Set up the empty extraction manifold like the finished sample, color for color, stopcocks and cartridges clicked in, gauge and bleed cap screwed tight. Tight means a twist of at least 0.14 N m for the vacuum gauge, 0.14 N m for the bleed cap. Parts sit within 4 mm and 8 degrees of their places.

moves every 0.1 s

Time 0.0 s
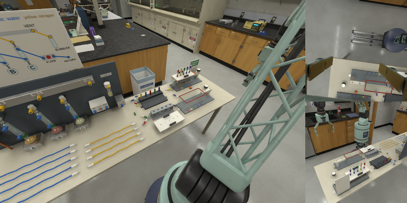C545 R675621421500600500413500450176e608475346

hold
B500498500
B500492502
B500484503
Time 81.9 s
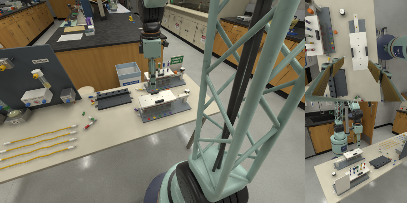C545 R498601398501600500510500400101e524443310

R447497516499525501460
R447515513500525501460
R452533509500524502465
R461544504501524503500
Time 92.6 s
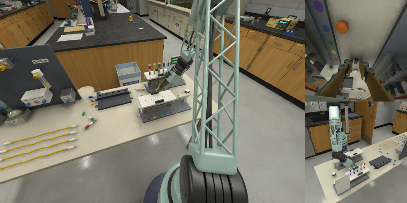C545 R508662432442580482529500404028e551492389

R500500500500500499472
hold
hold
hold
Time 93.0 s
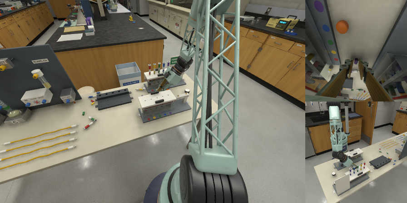C545 R508662432443580482529500404016e550492389

R500500500
hold
hold
hold
R503489501
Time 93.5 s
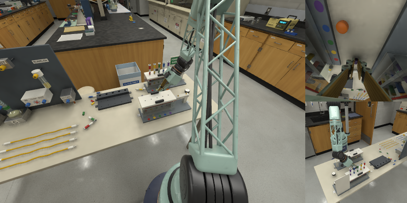C545 R508662432443580482529500404012e550492389

R507476502500500499500
R507465499501501493500
R504461497502501486500
R502461493503501479500
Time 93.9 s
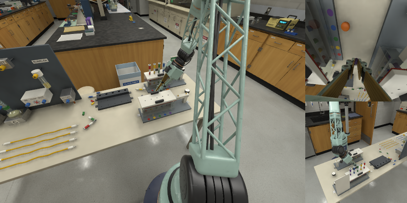C545 R510649432450585485527499404012e547480378

R502466491504502474500
R502470491504502473500
R502472490504502474500
R502476490504502475500
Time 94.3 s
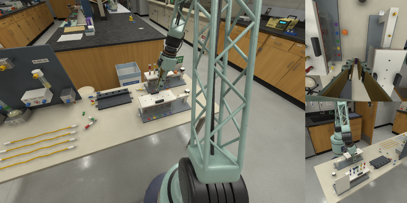C545 R512635428482598493523497403012e532463356

R502477488503502476500
R502478487503502475500
R503479486503502475500
R504479484504502473500
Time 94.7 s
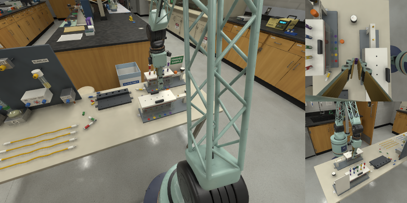C545 R513626422516599499518496402012e520457344

R506479482504502472500
R507479478505503469500
R508481476505504467500
R510485472505504467500
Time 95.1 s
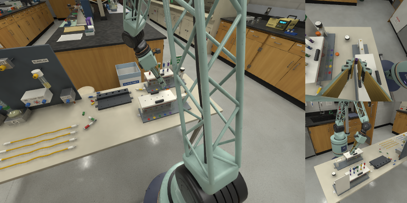C545 R516618414549587504513498401012e505457338

R512491469504503468500
R510503475503502476500
R506517484501502485500
R504522492
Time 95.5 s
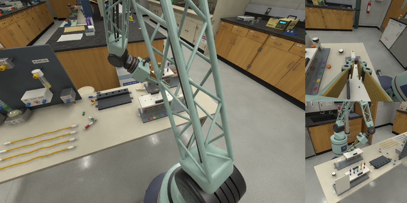C545 R521617402579561508509501400012e488465344

R501518498
R500509500
hold
R500500499
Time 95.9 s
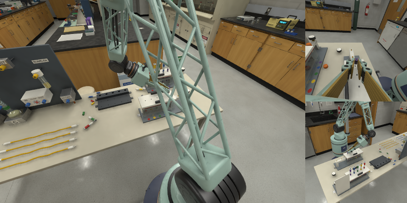C545 R521622402580560506508499400012e485469348

hold
hold
hold
R500502500
R499504500501500499500
